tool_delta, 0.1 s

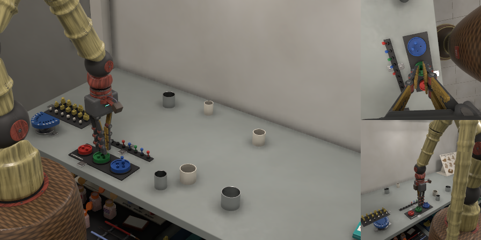R -231 997 1560, 0 100 -1, -72 -1 -70, 12. Base. Camera 1063, 0 50 86, 100 0 0

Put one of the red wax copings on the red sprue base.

R492475489500500501505 B500500500
